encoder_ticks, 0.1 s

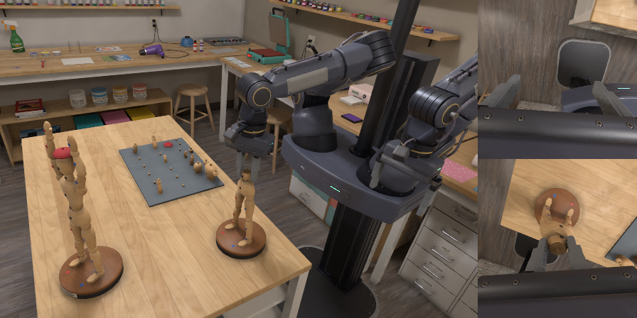R joints -70 74 -83 92 54 76 140, 461 -28 239, 0 0 -100, 41 -91 0, 29. L joints 1 -14 0 137 -23 59 13, 239 256 265, 0 0 -100, 0 -100 0, 110. Torso joints 591. Base. Camera 923 499 707, -54 -66 -52, -80 60 7
1248,2885,1109,3094,2666,2916,3640,29,2054,1890,2053,3611,1781,2716,2191,110,591,0,0,2048

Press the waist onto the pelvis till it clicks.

1250,2891,1116,3098,2671,2910,3639,0,2054,1890,2053,3609,1782,2719,2191,110,591,0,0,2048
